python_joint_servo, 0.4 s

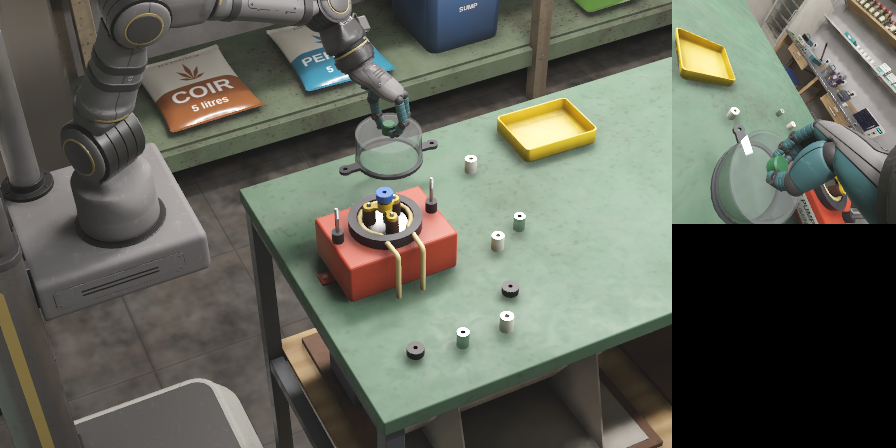R joints 60 17 61 106 -57 59 88, 490 -127 122, 0 0 -100, 47 -88 0, 14, tips 13 25 104, 20 52 105, 4 52 105. Torso joints 498. Base. Camera -145 -1448 1173, 28 70 -65, 91 -41 -5
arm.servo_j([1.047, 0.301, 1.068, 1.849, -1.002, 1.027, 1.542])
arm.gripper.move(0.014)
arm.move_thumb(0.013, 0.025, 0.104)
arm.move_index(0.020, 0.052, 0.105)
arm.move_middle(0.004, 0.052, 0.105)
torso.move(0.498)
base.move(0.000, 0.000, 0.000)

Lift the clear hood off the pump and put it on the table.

arm.servo_j([0.944, 0.427, 0.996, 1.922, -1.188, 0.991, 1.748])
arm.gripper.move(0.000)
arm.move_thumb(0.014, 0.040, 0.099)
arm.move_index(0.018, 0.044, 0.102)
arm.move_middle(0.004, 0.044, 0.102)
